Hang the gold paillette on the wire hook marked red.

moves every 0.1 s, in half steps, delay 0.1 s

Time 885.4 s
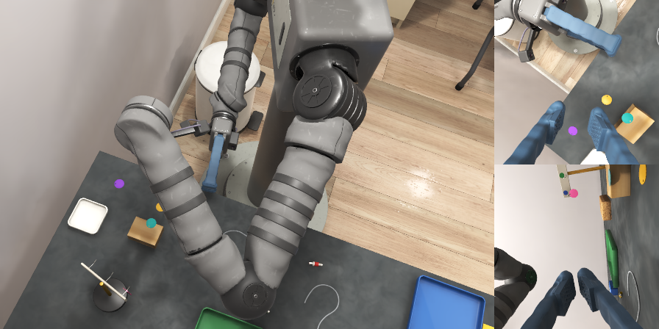C564 R505782369482491402496600492004e530786512 L479757371506598519512518402029e522724298

R484600598513524493500 L474646454465492510500e512520502
R472580565510520495500 L482636469e521524500
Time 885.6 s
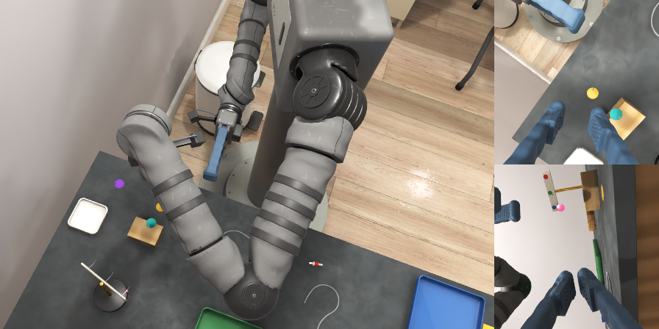C564 R504793381473496404498600497004e539785525 L476772365502600505514505401029e524727298

R459556531508514496500 L489622482494498506500
R453534502 L498604493503500505500
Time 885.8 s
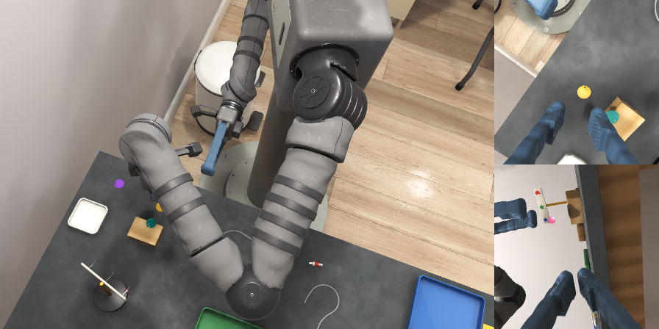C564 R501798384468499405500600499004e540785527 L474783364501600502515502401029e526729298

R456516486 L501582498
R464506482 L501556503504500501500
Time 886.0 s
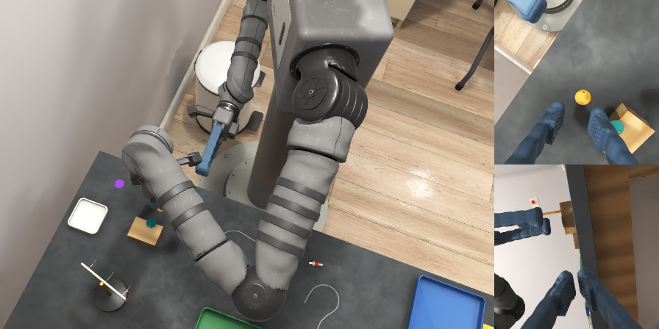C564 R498800384467499406500600500004e539785526 L474789363500600503515503401029e528730298

R478502485 L501534503
hold
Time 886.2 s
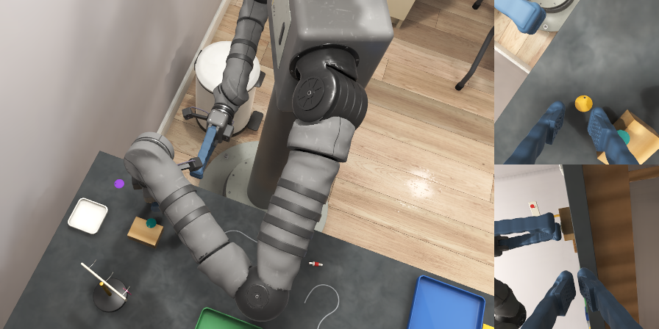C564 R495800382467500406500600500004e537785524 L474794363500600504515504401029e529732298

R495500496
L500502500
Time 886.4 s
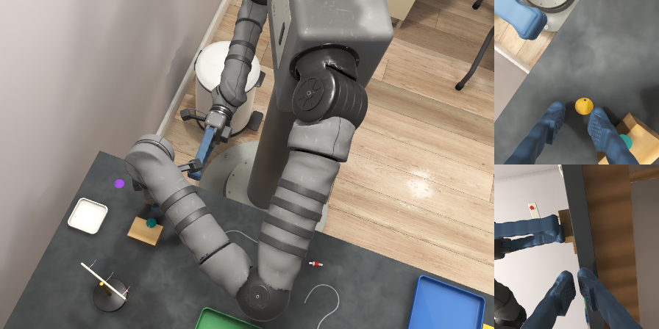C564 R495800382467500406500600500004e536785523 L474795363500600504515504401029e530733298

hold
hold
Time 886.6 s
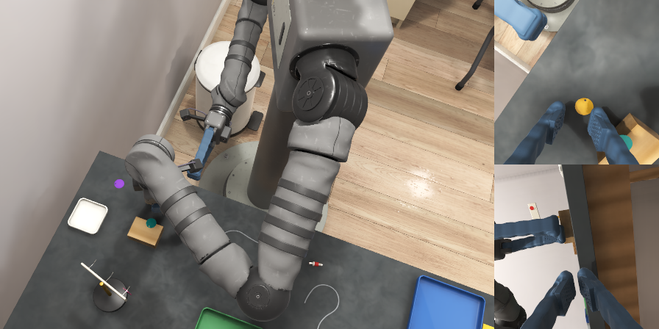C564 R494800382467500406500600500004e536785523 L474795363500600504515504401029e530733298

L500502500
L499506497
L497510497
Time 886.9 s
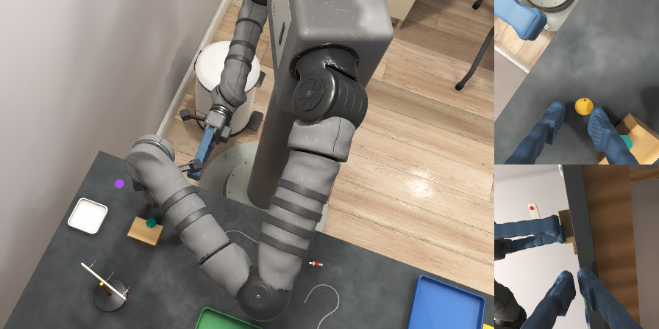C564 R494800382467500406500600500004e536785523 L474795363500600504515504401029e530733298

L497512495
L497514495
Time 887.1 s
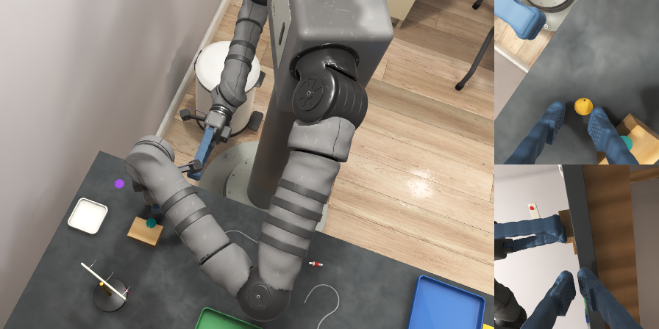C564 R494800382467500406500600500004e536785523 L474796363500600504515504401029e530733298

L497514495
L497512495
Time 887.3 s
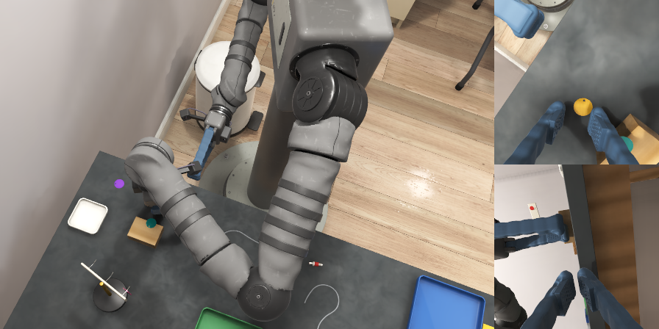C564 R494800382467500406500600500004e536785523 L474797363500600504515504401029e531734298

L499510497
L501508498
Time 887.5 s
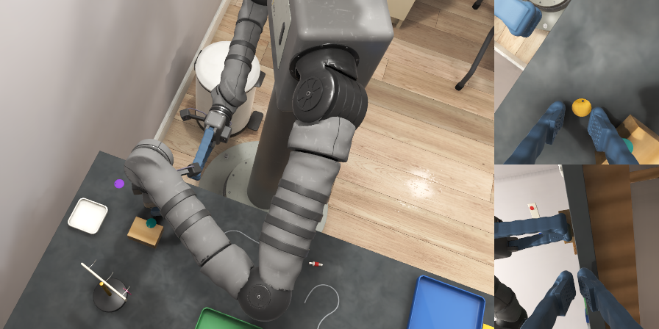C564 R494800382467500406500600500004e536785523 L474799362500600504515504401029e531734298

L500506500
L500506500
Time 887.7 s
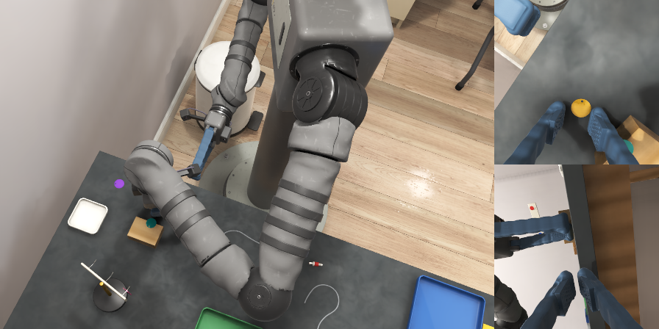C564 R494800382467500406500600500004e536785523 L474799362500600504515504401029e531734298

L500506500
L500508500
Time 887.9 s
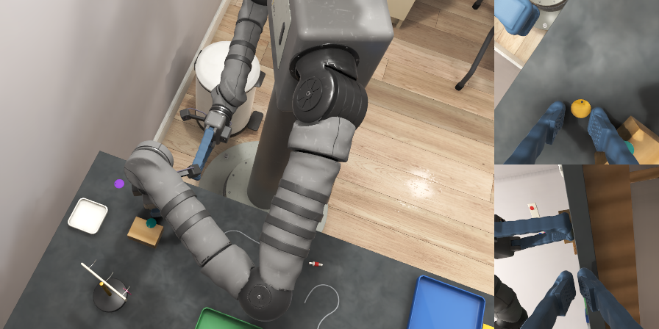C564 R494800382467500406500600500004e536785523 L474800362500600504515504401029e531734298

hold
L500506500
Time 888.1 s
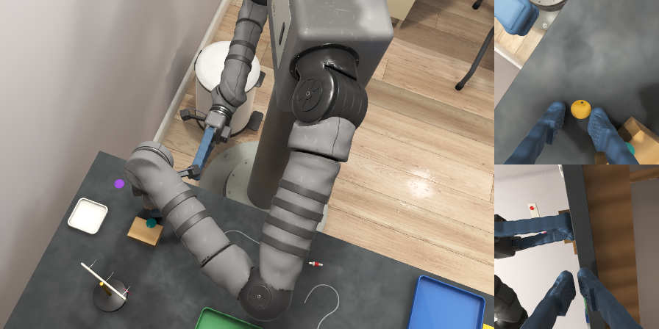C564 R494800382467500406500600500004e536785523 L474800362500600504515504401029e531735298

L500508500
L500500500
hold
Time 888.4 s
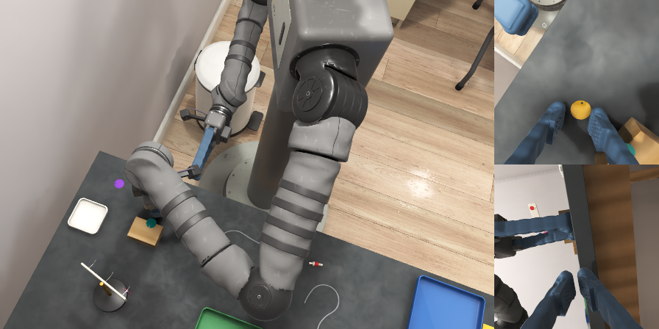C564 R494800382467500406500600500004e536785523 L474800362500600504515504401029e531735299

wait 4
R497500501 L499502502
R495500503 L499504504
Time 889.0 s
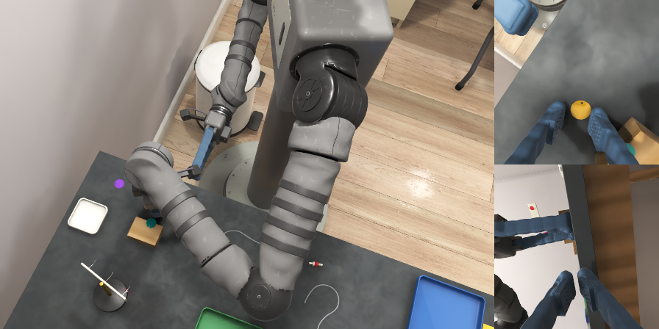C564 R494800382467500406500600500004e536785523 L474800362500600504515504401029e531735299

R489500503 L498504512
R484502505 L498504520
